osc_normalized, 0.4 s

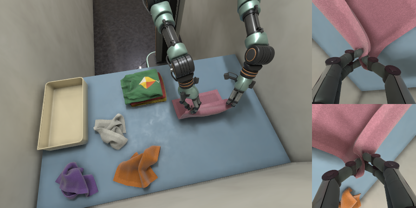R 733 -96 118, 42 22 -88, 60 66 46, 0, tips 0 -12 145, 12 5 148, -12 6 146. L 733 101 116, 38 -18 -91, -63 67 -40, 0, tips 0 3 145, 12 -9 148, -12 -10 146. Base. Camera 951 -309 760, -39 8 -92, 19 98 0

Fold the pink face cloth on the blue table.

[-0.036, -0.020, -0.073, -0.028, 0.048, 0.050, 1.00, 0.000, 0.000, 0.000, 0.000, 0.000, 0.000, 0.000, 0.000, 0.000, -0.077, -0.019, -0.068, -0.020, 0.064, 0.035, 1.00, 0.000, 0.000, 0.000, 0.000, 0.000, 0.000, 0.000, 0.000, 0.000, 0.000, 0.000, 0.000]
